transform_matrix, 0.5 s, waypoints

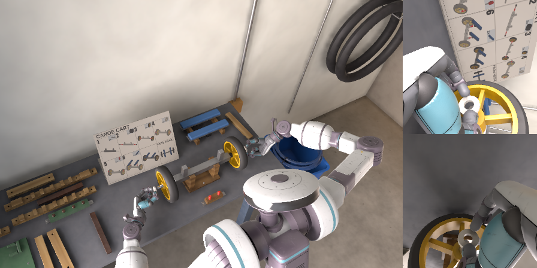R 607 -335 112, 32 94 -11, -26 -2 -96, 15, tips 25 33 134, 26 80 136, 9 56 79. L 614 222 108, 20 -94 29, -86 -3 50, 15, tips 25 -33 133, 26 -80 136, 8 -56 80. Base. Camera -266 619 1758, 51 -37 -77, -51 -86 8
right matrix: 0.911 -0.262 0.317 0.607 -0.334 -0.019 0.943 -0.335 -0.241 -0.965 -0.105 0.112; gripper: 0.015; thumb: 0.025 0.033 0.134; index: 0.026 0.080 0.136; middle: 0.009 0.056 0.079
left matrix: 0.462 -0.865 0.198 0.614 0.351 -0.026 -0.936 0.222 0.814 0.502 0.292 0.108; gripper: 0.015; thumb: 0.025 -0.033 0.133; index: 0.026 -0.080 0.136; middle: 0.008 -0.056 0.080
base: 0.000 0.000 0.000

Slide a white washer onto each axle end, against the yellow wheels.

right matrix: 0.909 -0.261 0.325 0.608 -0.342 -0.021 0.940 -0.316 -0.239 -0.965 -0.108 0.112; gripper: 0.000; thumb: 0.025 0.040 0.131; index: 0.027 0.071 0.132
left matrix: 0.463 -0.863 0.205 0.616 0.358 -0.030 -0.933 0.202 0.811 0.505 0.295 0.108; gripper: 0.011; thumb: 0.025 -0.034 0.132; index: 0.027 -0.075 0.134; middle: 0.008 -0.056 0.079
